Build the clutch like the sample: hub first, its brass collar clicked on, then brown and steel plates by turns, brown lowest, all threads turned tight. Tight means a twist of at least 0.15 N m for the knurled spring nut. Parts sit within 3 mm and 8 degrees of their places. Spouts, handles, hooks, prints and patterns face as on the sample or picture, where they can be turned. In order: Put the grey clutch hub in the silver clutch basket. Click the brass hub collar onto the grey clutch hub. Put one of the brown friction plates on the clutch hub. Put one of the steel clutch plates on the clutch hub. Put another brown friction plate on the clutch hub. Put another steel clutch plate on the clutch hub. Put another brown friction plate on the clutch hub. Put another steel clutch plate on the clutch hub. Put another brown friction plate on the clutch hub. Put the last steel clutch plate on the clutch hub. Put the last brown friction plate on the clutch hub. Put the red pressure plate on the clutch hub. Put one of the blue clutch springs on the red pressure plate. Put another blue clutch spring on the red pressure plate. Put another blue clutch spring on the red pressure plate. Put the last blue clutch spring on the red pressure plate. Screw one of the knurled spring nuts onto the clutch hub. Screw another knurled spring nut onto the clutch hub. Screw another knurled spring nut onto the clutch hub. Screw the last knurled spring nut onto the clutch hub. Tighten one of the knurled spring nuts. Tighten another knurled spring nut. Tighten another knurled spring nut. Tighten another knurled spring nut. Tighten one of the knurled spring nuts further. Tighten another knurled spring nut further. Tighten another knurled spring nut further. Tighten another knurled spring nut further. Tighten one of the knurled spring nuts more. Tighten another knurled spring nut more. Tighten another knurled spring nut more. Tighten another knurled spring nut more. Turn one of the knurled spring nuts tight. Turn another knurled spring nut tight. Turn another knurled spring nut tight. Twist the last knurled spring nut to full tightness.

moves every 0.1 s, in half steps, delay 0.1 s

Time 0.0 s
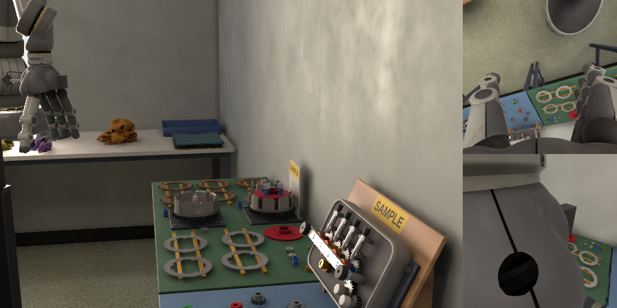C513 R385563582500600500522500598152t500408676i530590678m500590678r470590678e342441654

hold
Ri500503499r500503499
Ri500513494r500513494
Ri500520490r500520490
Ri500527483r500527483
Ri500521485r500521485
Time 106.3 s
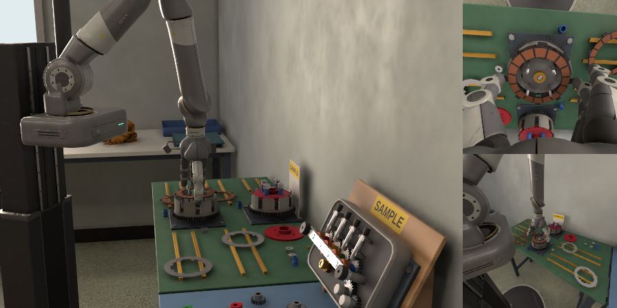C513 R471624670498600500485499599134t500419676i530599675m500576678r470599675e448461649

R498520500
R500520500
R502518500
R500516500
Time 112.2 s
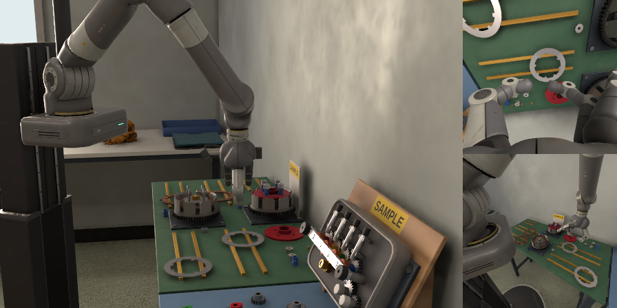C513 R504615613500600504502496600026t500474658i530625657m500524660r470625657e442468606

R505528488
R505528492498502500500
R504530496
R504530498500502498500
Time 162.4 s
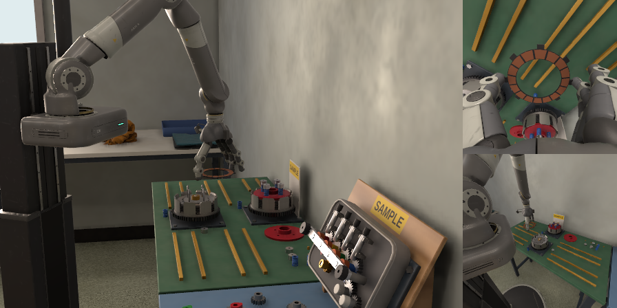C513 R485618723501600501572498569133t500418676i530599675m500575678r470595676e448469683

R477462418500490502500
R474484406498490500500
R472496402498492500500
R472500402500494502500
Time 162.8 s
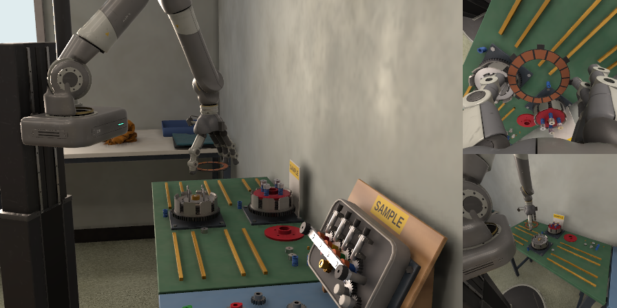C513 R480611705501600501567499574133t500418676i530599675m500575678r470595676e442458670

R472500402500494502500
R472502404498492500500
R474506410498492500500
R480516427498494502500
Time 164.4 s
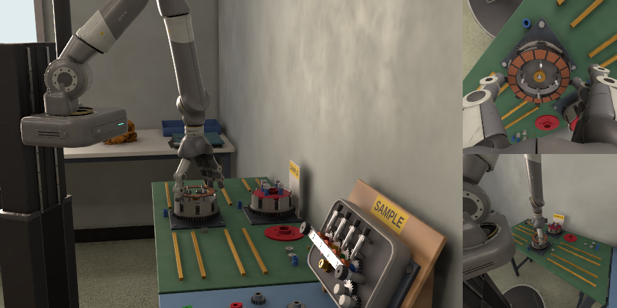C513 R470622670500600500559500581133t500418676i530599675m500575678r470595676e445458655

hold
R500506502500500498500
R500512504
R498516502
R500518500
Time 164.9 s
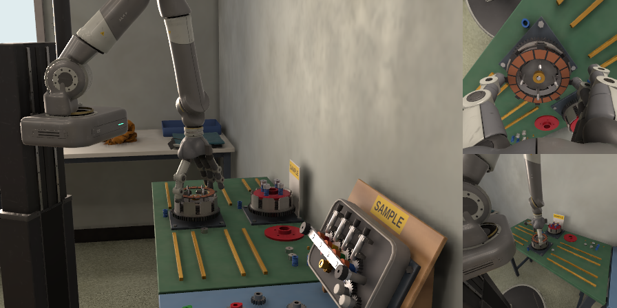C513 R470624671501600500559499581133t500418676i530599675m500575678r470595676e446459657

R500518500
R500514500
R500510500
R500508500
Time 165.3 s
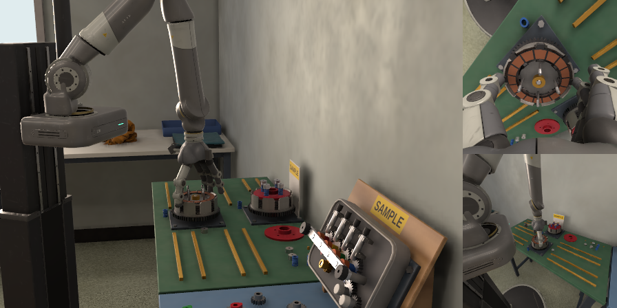C513 R470627671501600500559499581133t500418676i530599675m500575678r470595676e449462659

R500506500
hold
hold
hold
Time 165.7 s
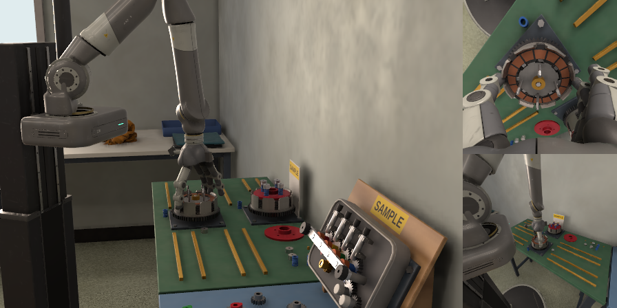C513 R470629671501600500559499581133t500418676i530599675m500575678r470595676e450463660

Rt500503501m500495501
Rt500500499m500500501
Rt500499500m500502500
Rt500497500m500502500
Rt500496501m500503500
Rt500495501i500507496m500508500r500509496
Rt500498501i500514491r500517491
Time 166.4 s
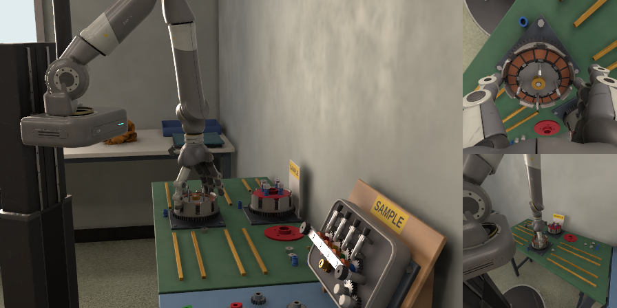C513 R470629671501600500559499581140t500415675i530599675m500578678r470595676e450463660

Ri500515491r500520488
Rt500501500i500515490r500519487
Ri500512490r500513490
Rr500508493
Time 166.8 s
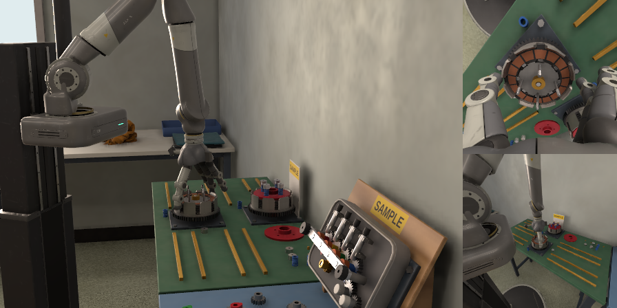C513 R470629671501600500559499581149t500413676i530616665m500585678r470616665e450463660

Ri500505496r500503497
Ri500503497
R500494500i500503497r500503497
R500484500500500502500i500505496
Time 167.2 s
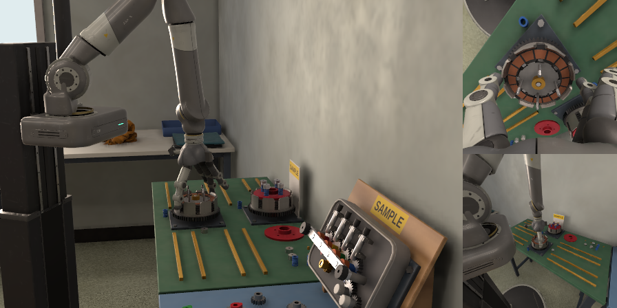C513 R470629671501600500559499581149t500413676i530619662m500585678r470620661e450463660

R500472500i500507494
R500460498500498500500r500506495
R508454495500490500500t500508500m500492500
R519458490500474500500t500512500m500488500
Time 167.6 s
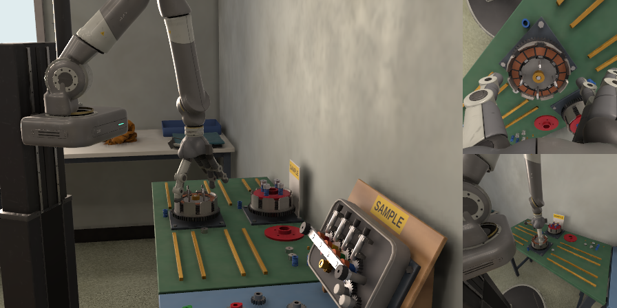C513 R471621671501600500557500582148t500414676i530623659m500585678r470620661e446459656

R531472483500464502500m500489500r500503497
R540488479500462502500t500507500m500489500
R546500478500462500500t500505500m500489500
R546506478500462500500t500505500m500489500
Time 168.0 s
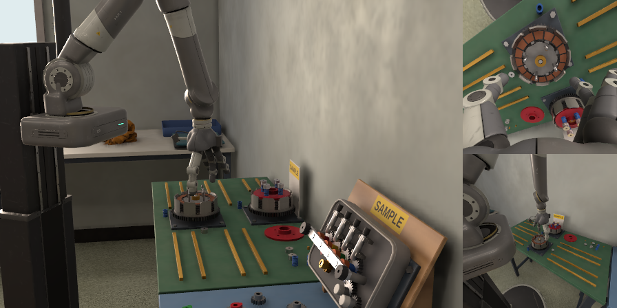C513 R478616667500600500533500594121t500426677i530624658m500570678r470622659e443456646

R546506478500462500500t500507499m500489499
R546506478500462500500t500508499m500489500
R546506478500464498500t500508499m500488500
R546506478500464498500t500508500m500488498
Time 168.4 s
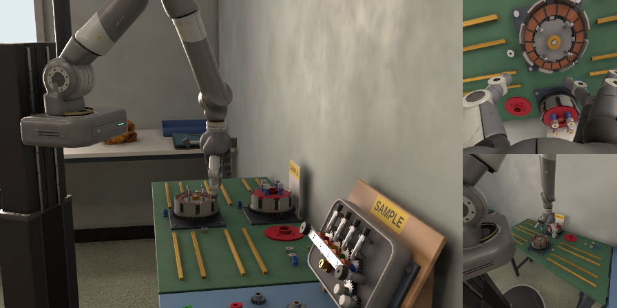C513 R488618662500600500504500600099t500433676i530624658m500556678r470622660e448461637

R546504478500464500500t500509500m500488493
R546504476500464500500t500509500m500488487
R546506476500462498500t500510500m500488485
R546506478500462498500t500509500m500496493
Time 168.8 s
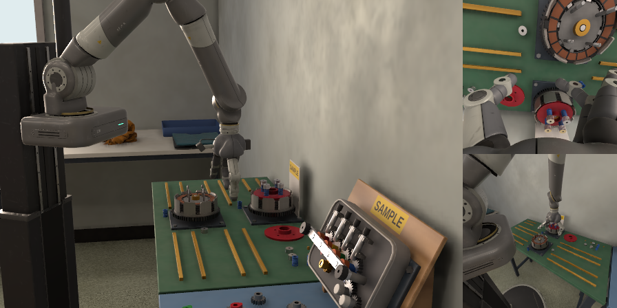C513 R498619658500600500479500598076t500441676i530624658m500541671r470622660e452466630

R544504478500464500500t500511494m500497495
R544506478500464500500t500512489
R546506478500464498500t500512485
R546506478498462498500t500510492m500498499r500503497
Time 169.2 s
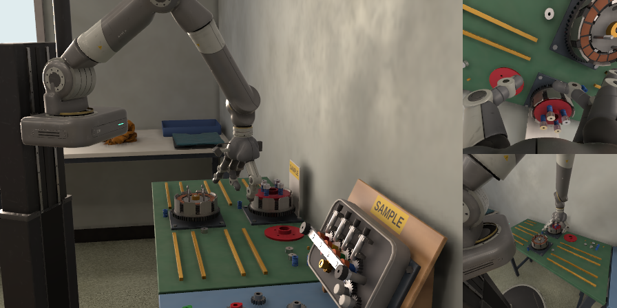C513 R509620652500600501449499586053t500457669i530624658m500534661r470622660e455473623

R546504478500462500500t500503501i500498501m500495498r500500499
R546504478500464500500t500499501i500501499m500501500r500503497
R546506476500464498500t500500495m500502500
R546506478500464498500t500501495m500502500
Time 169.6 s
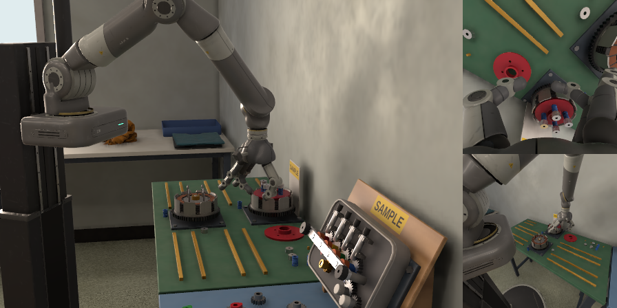C513 R519621647499600500426499567046t500463664i530621661m500532660r470619662e458479617

R544508478500462500500t500499501i500502498m500497499r500503497
R544510478500460500500t500498502i500503497m500501500r500505496
R542514478500460498500t500500499m500500501
R539520483500460498500t500502497i500505496m500502501
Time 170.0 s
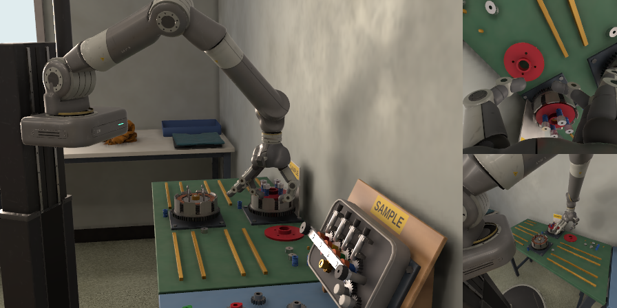C513 R530623642499600501409499542047t500462661i530621660m500532659r470620661e461487613

R531526485500464498500t500502497r500504496
R523528488500468498500i500502498
R517528491498470498500
R514528495498472498500r500504496
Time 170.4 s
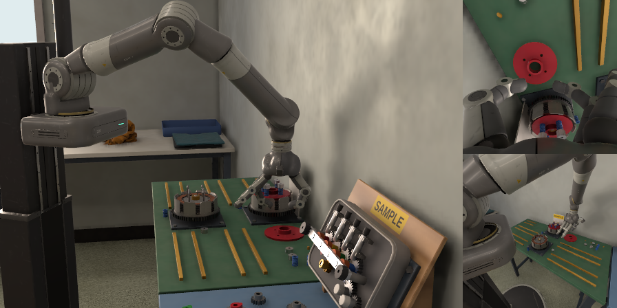C513 R535628639500600501402500519046t500464658i530625657m500533660r470622659e465496611

R512530495500472500500
R510532495500474500500
R506530498500478500500e505538484
R504524500500482498500e497542468
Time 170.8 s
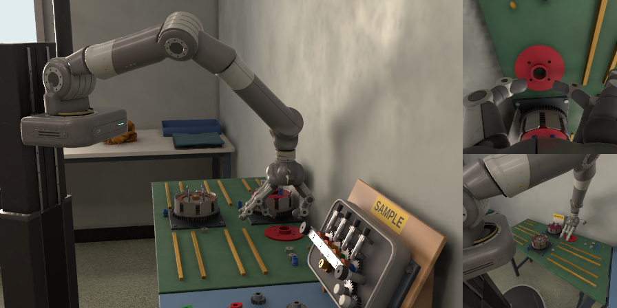C513 R538636638499600500400499495046t500465658i530625657m500533660r470622660e467503611

R504514496500488498500e496532472
Re497514486
hold
hold
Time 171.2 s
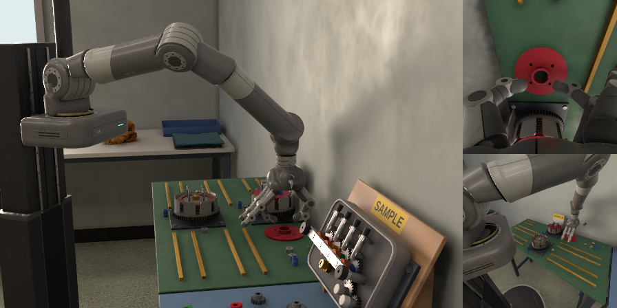C513 R539639638500600500401500487046t500465658i530625657m500533660r470622659e467510606

hold
R500500500
hold
hold
hold
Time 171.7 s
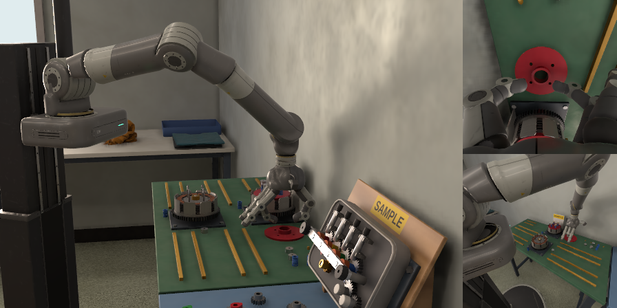C513 R539639638500600500401500487046t500465658i530625657m500533660r470622659e467510606

R498506498
R496512498500502500500
R498518498
R498520500
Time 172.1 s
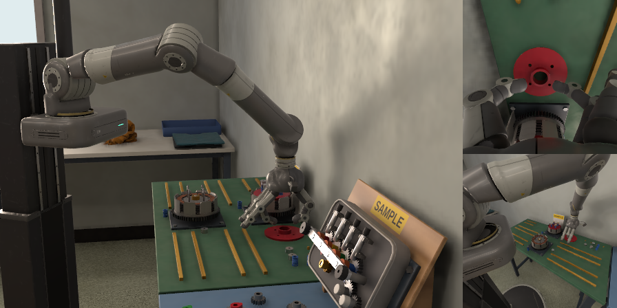C513 R538640638500600500401500488046t500465658i530625657m500533660r470622659e467510606

R498518500
R500514500
hold
R500502498
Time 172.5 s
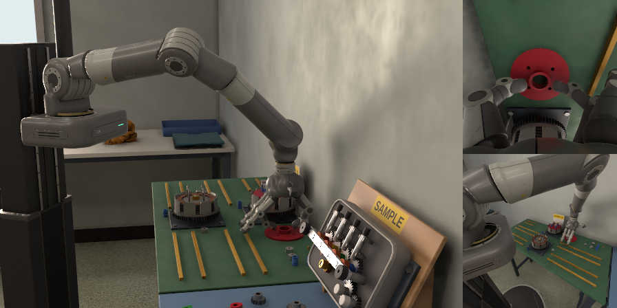C513 R538644638500600500401500488046t500465658i530625657m500533660r470622659e468513606

hold
hold
R500500500t500502500m500496500r500503497
Rt500510500m500488500
Rm500488500
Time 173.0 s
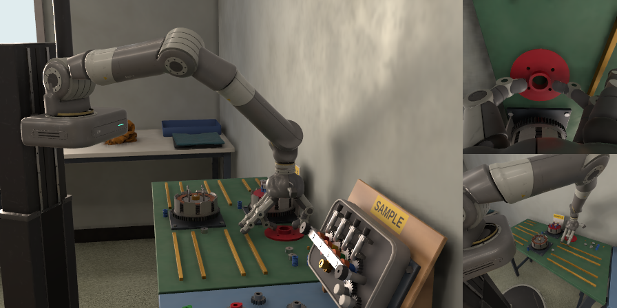C513 R538644637500600500401500488043t500465658i530625657m500531660r470622660e468513606

Rt500502500m500499500r500503497
Rt500502498i500498502m500497497r500502498
Ri500495504r500501499
Rt500504498i500495504m500495498r500499500
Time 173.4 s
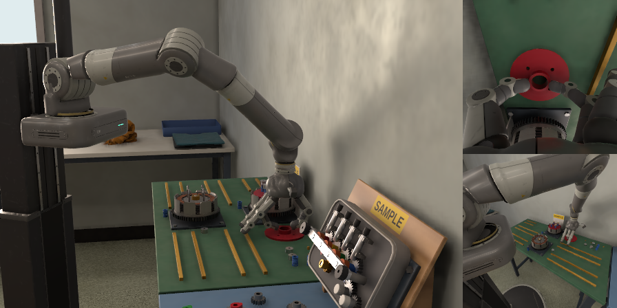C513 R538644637500600500401500488034t500470658i530624658m500527660r470620661e468513606

Rt500505498i500495504m500494498r500499500
Ri500493505m500493498r500499500
Rt500506498i500493505m500492498
Ri500493505m500491497r500503498
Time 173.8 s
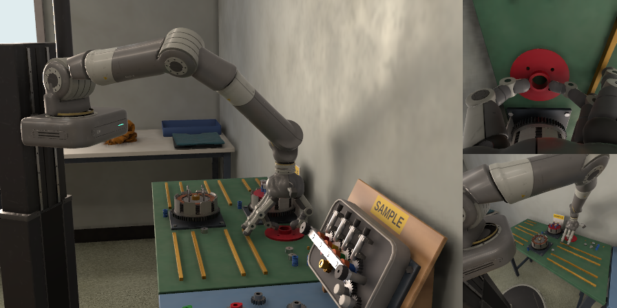C513 R538644637500600500401500488034t500470658i530617663m500527660r470614666e468513606

R500498500t500507497i500495503r500503498
R500492500t500508497i500496503m500489496
R500482500i500496503r500500499
R500472500500504500500t500509497i500496502m500487495r500499501
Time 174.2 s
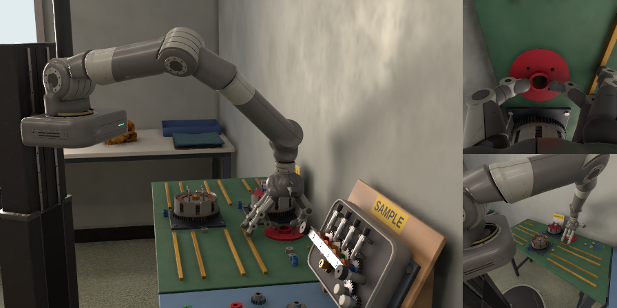C513 R538643638500600500401500488033t500470658i530610668m500527660r470616665e468513606

R498464500500508500500t500509496i500496502m500486494r500498501
R496446502500518500500i500497502m500485493r500495503
R492430505500528500500t500510495i500497502m500484493r500498502
R488414505500536500500
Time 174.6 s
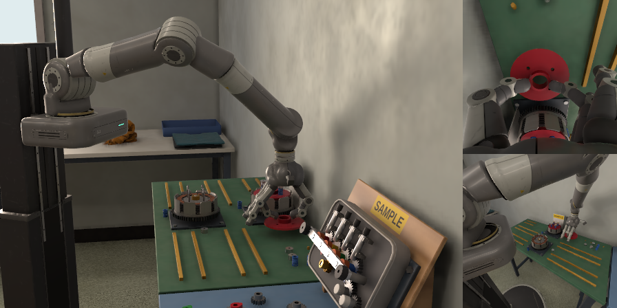C513 R538633638500600500400500499033t500471659i530606671m500527661r470608670e466506606

R485406507500542500500t500511495i500497502m500483492r500504497e472434496
R465412517500550502500i500496502m500482491e466430499
R442430527502554502500e462424505
R425460536502550500500t500512494i500496502m500481491r500502499e465432511
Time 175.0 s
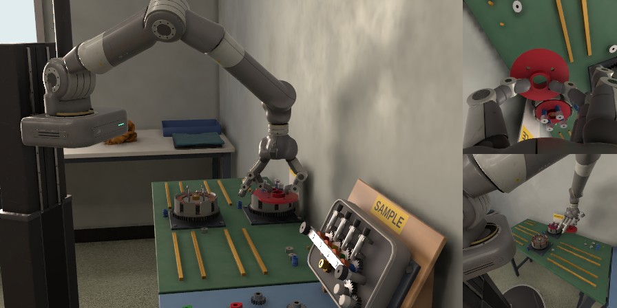C513 R532615641500600500406500534033t500471659i530601673m500527661r470607671e459491606

R413484541500546502500e469442515
R407498544500544502500t500513493i500496502m500479490r500502499e473450518
R407500546500544502500
R407500544500544502500
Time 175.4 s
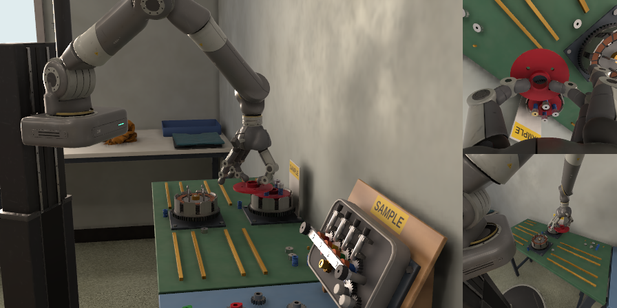C513 R513611650501600500424501565033t500471659i530598675m500527661r470609669e452476609

R407500544502544502500
R407500544502544502500i500498501r500500499
R407500544500542502500
R409500544500542502500
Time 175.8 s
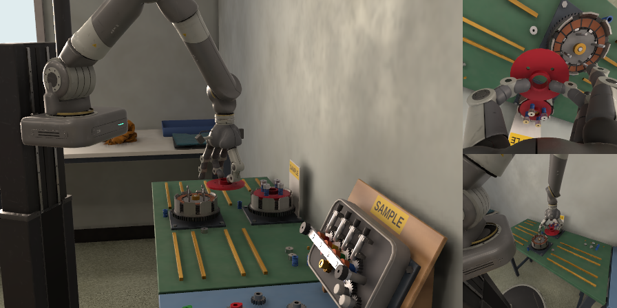C513 R492611660500600500450500587033t500471659i530596676m500527661r470605672e446466617

R415500541500542502500
R427504534500536500500
R442510527500528500500
R463512517502520502500
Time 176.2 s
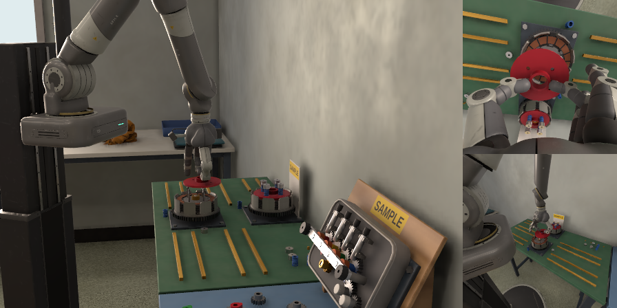C513 R474612668501600499477501597033t500471659i530595676m500527661r470602674e442458628

R481512510502512502500
R490508503500506502500
hold
hold
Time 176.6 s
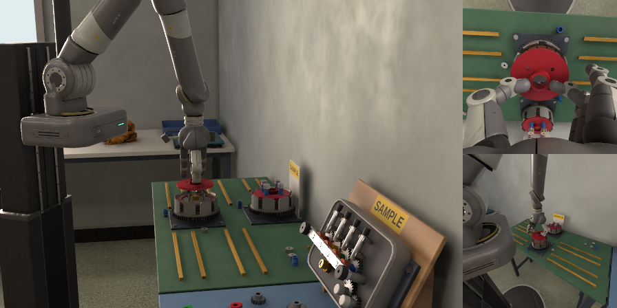C513 R470615670500600500485500599033t500471659i530595676m500527661r470602674e443458633

hold
hold
hold
hold
R502504500
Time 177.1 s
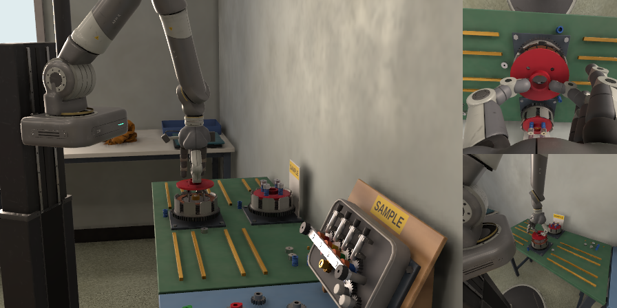C513 R470614670500600500485500599033t500471659i530595676m500527661r470602674e443458633

R502508500e509512491
R502508502e509512493
R502506500e506506501
R498508500e506506503
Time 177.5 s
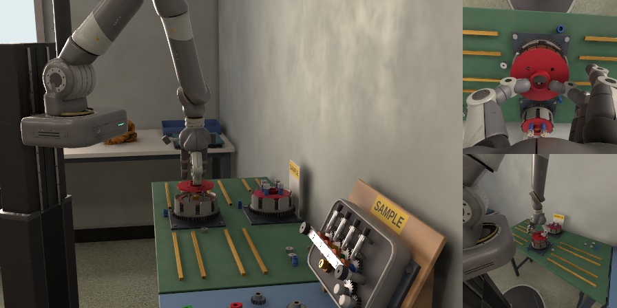C513 R471616670500600500485500599033t500471659i530595676m500527661r470602674e445459632

R498508500e506506503
R500512500e510508505
R500514500e513510507
R500518500e513510509
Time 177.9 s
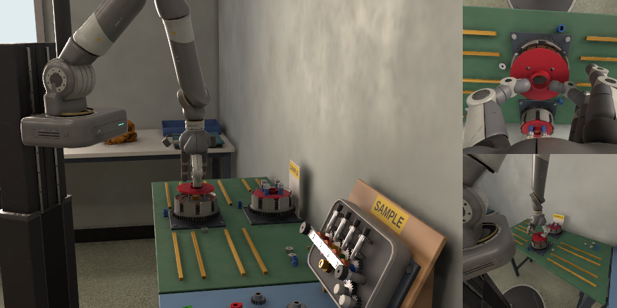C513 R471618670500600500485500599033t500471659i530595676m500527661r470602674e447461633

R500520500e515512511
R500520500e515512513
R500518500e513512513
R500516500e511510509
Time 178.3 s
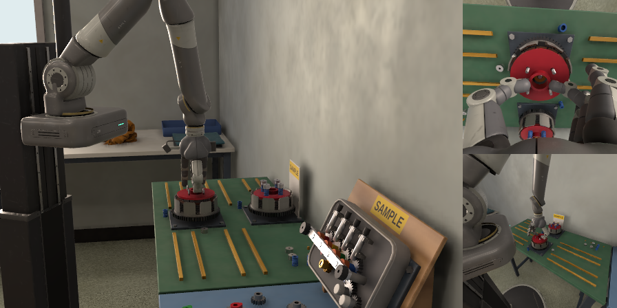C513 R471623670500600500485500599033t500471659i530595676m500527661r470602674e450464635

R500512500e509508507
Re504504504
hold
hold
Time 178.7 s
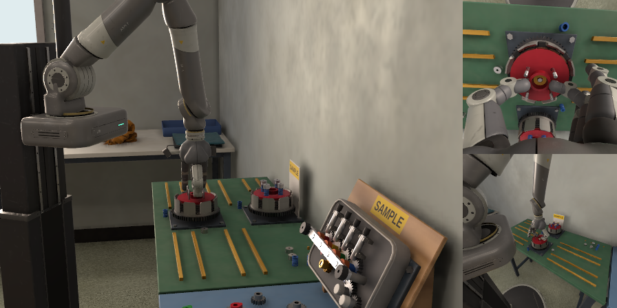C513 R471626670500600500485500599033t500471659i530595676m500527661r470602674e452466636

hold
R500500500t500507497m500489496r500503498
Rt500501500m500499500r500501500
Rt500498500m500501500
Rt500497500m500503500r500501499
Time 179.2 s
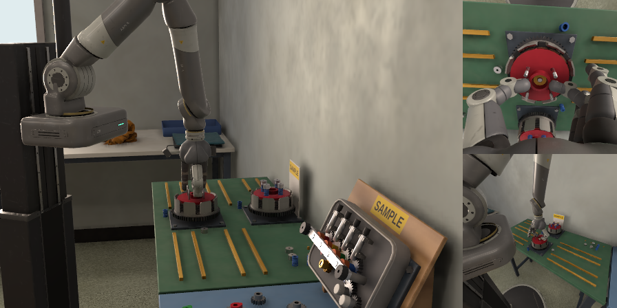C513 R471626670500600500485500599033t500470659i530595676m500527661r470601674e452466636

R500500498500500502500t500495500m500505500
Rt500495500i500512494m500505500r500510494
Rt500497499i500517491r500515490
Ri500520487m500502499r500513491
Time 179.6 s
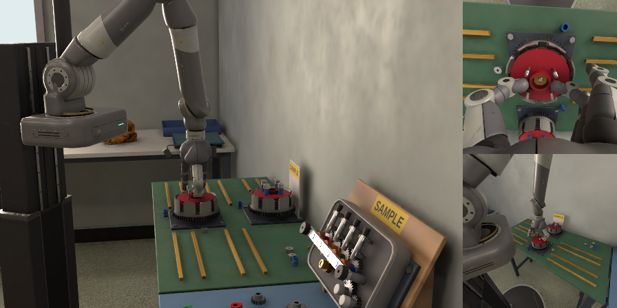C513 R471626670499600500485500599041t500467659i530598675m500531661r470604673e452466635

Ri500515490r500510493
Ri500513490r500508493
Rr500507494
Ri500504496
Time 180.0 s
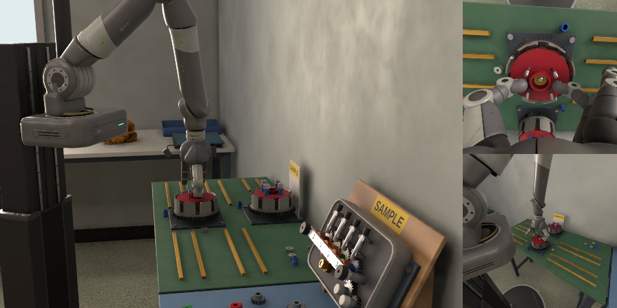C513 R471626670499600500485500599044t500465658i530620661m500533660r470619662e452466635

Ri500502498
Rr500504497
hold
R500494500
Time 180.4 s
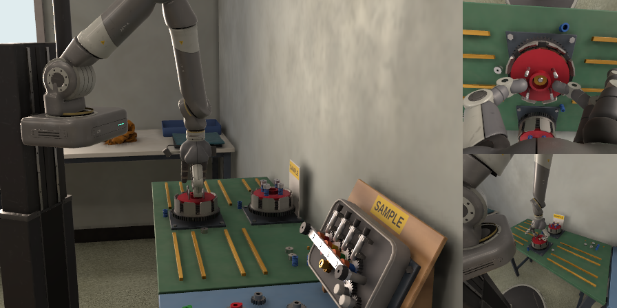C513 R471626670499600500485500599044t500465658i530624658m500533660r470623659e452466635

R500486500500500504500
R500474500499502506500
R498462500499502506500
R484458505499502506500t500506500m500492500
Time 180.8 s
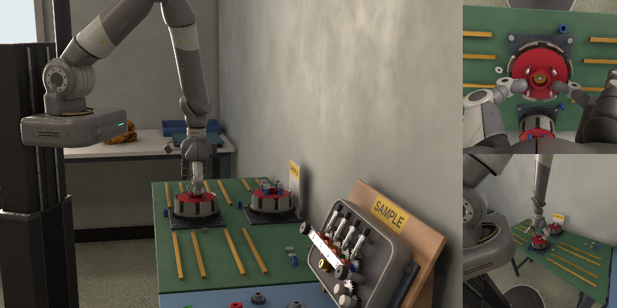C513 R471623670497600500486500599044t500465658i530624657m500533660r470624657e451465632

R463464513499506508500m500489500
R442478521499510508500t500506500m500494500
R424500526501510508500t500504500m500495500
R420520527501510508500t500503500m500497500
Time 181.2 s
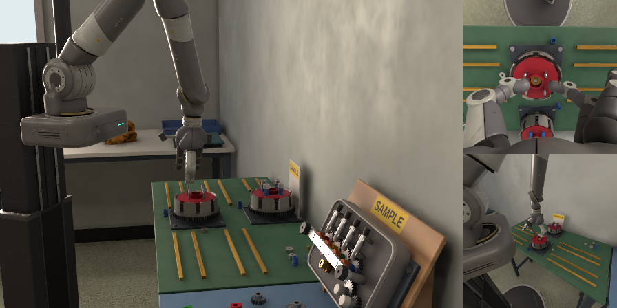C513 R463615673492600499490500600031t500470658i530624657m500525660r470625657e445460632

R432536522499512508500t500503500
R453546516500510506500t500503500
R469554513500508504500t500500499m500498499
R479558508500508502500t500503498i500496503m500493497r500496504
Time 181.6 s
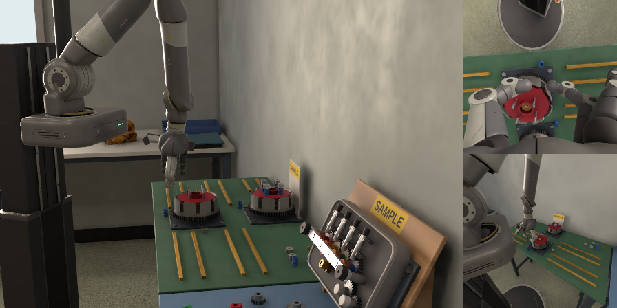C513 R448622678487599500498500600025t500474658i530624657m500522660r470625657e450462641

R486558505500508500500t500501499i500501500m500498499r500500501
R492546503500506498500t500504499i500497503m500495498r500496503
R496530500t500501501i500503498m500504502r500501499
R498516500500502500500r500503497
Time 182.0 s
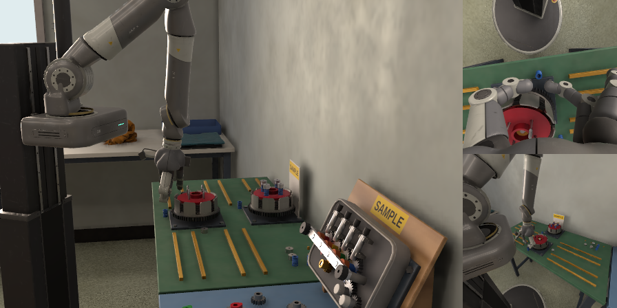C513 R445635679486599500504500600019t500475657i530623658m500518658r470622659e457470654

Rr500505496
Rr500505496
hold
Rr500501499
